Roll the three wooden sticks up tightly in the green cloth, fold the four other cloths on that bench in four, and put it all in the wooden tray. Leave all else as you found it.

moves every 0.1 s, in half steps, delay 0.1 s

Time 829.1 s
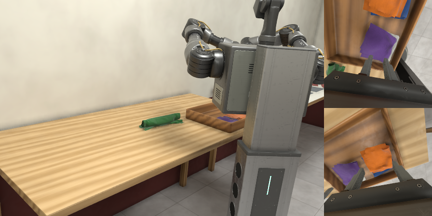C516 R631600696500600500582500557079e678509662 L602606651500600500573500431030e547511651

L480526516495500495492e472518504
L475536519495500495500
L472540520496500493496
L471542520494500492500
L470540522493500494496
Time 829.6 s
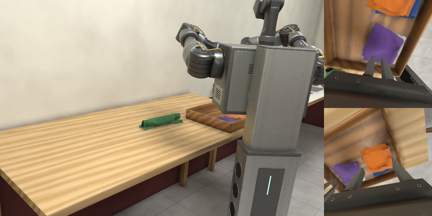C516 R631600696500600500582500557079e678509661 L596615656505600495572493432018e537519653

L470542522493500494500
L472542520495500495500
L478544515497500495500
L485542511497500495500
L492538506
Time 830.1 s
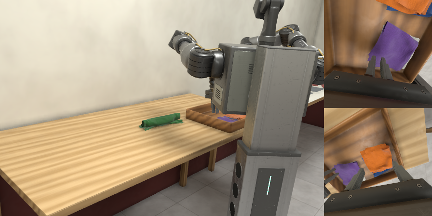C516 R631600696500600500582500557079e678510661 L590626660510599490572486432014e530528653

L498530501
L500520498
L502512500
L500506500
L500504500e504496501
